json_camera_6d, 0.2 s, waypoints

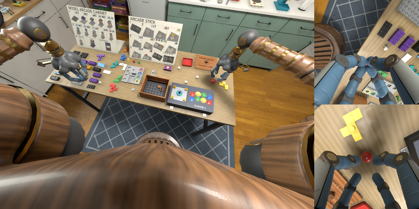R 462 -221 796, 0 41 91, -100 1 -1, 43, tips 0 -31 178, 31 0 179, 0 31 178, -31 0 179. L -464 -169 656, 0 41 91, -89 -41 18, 5, tips 0 12 178, 13 0 177, 0 -12 178, -11 0 178. Base. Camera 1521, 1 -41 -91
{"right": {"position": [0.462, -0.221, 0.796], "rotation": [0.009, 0.911, -0.411, -1.000, 0.007, -0.007], "gripper": 0.043, "thumb": [0.000, -0.031, 0.178], "index": [0.031, 0.000, 0.179], "middle": [0.000, 0.031, 0.178], "ring": [-0.031, 0.000, 0.179]}, "left": {"position": [-0.464, -0.169, 0.656], "rotation": [-0.450, 0.815, -0.365, -0.893, -0.412, 0.180], "gripper": 0.005, "thumb": [0.000, 0.012, 0.178], "index": [0.013, 0.000, 0.177], "middle": [0.000, -0.012, 0.178], "ring": [-0.011, 0.000, 0.178]}, "base": [0.000, 0.000, 0.000]}

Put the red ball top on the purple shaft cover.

{"right": {"position": [0.462, -0.216, 0.808], "rotation": [0.022, 0.912, -0.410, -1.000, 0.019, -0.012], "gripper": 0.043, "thumb": [0.000, -0.031, 0.178], "index": [0.030, 0.000, 0.179], "middle": [0.000, 0.030, 0.178], "ring": [-0.031, 0.000, 0.179]}, "left": {"position": [-0.463, -0.168, 0.655], "rotation": [-0.449, 0.816, -0.364, -0.893, -0.412, 0.181], "gripper": 0.000, "thumb": [0.000, 0.010, 0.177], "index": [0.010, 0.000, 0.177], "middle": [0.000, -0.009, 0.177], "ring": [-0.008, 0.000, 0.176]}, "base": [0.000, 0.000, 0.000]}
